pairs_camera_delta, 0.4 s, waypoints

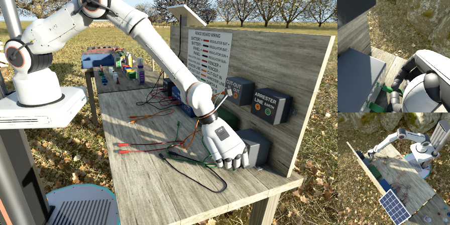R 238 178 744, 29 69 67, 41 54 -73, 0, tips 21 54 154, 27 79 157, 9 62 96, -14 58 86, -31 57 77. Base. Camera 495, 0 -91 -42

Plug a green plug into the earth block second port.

position x=+12 y=-5 z=+6 rotation rx=-0.1 ry=-0.1 rz=+0.3 thumb thumb_x=+5 thumb_y=+15 thumb_z=-7 index index_x=+2 index_y=-15 index_z=-8 middle middle_x=+0 middle_y=+0 middle_z=-1 ring ring_x=-1 ring_y=+0 ring_z=-1 little little_x=+1 little_y=+0 little_z=+1 | base forward=+0 left=+0 turn_left=+0.0
